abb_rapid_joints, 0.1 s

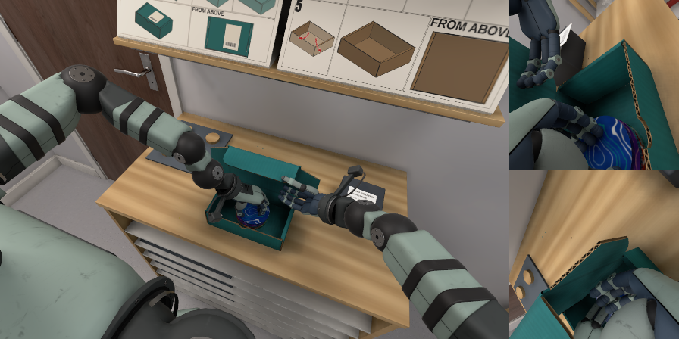R joints 92 79 69 114 20 -22 44, 465 -190 157, 20 98 6, 33 -1 -94, 65, tips 13 -1 104, 18 77 105, 3 77 105, -10 77 102. L joints 96 5 65 101 34 21 -58, 425 -116 42, 1 0 -100, -54 84 -1, 36, tips 13 -15 104, 18 -63 105, 4 -64 105, -11 -65 102. Torso joints 783. Base. Camera 80 -249 645, 62 23 -75, 37 -93 2
T_ROB_R: MoveAbsJ [92.4,78.7,68.6,114.3,20.1,-21.6,44.3], vmax, fine, tool0;
T_ROB_R: g_MoveTo 65.3;
T_ROB_R: Set_thumb [12.5,-0.6,104.1];
T_ROB_R: Set_index [17.8,77.3,105.1];
T_ROB_R: Set_middle [3.3,77.4,105.2];
T_ROB_R: Set_ring [-10.4,77.3,102.4];
T_ROB_L: MoveAbsJ [95.8,5.3,65.1,100.6,34.0,20.8,-58.5], vmax, fine, tool0;
T_ROB_L: g_MoveTo 35.7;
T_ROB_L: Set_thumb [12.8,-15.2,104.1];
T_ROB_L: Set_index [17.7,-63.4,105.0];
T_ROB_L: Set_middle [3.6,-63.6,105.0];
T_ROB_L: Set_ring [-10.6,-64.7,102.4];
Set_torso [783.3];
Set_base [0.0,0.0,0.0];

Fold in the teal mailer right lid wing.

T_ROB_R: MoveAbsJ [97.4,78.2,70.6,114.0,28.4,-25.3,51.4], vmax, fine, tool0;
T_ROB_R: g_MoveTo 65.7;
T_ROB_R: Set_thumb [13.1,-1.1,103.6];
T_ROB_R: Set_index [17.7,77.6,104.9];
T_ROB_R: Set_middle [3.3,77.7,105.2];
T_ROB_R: Set_ring [-10.4,77.6,102.4];
T_ROB_L: MoveAbsJ [94.9,5.4,64.3,100.4,33.2,21.2,-59.4], vmax, fine, tool0;
T_ROB_L: g_MoveTo 38.3;
T_ROB_L: Set_thumb [13.6,-13.6,104.5];
T_ROB_L: Set_index [17.7,-64.4,106.0];
T_ROB_L: Set_middle [2.6,-64.5,105.0];
T_ROB_L: Set_ring [-10.6,-64.9,102.4];
Set_base [0.0,-0.1,0.0];
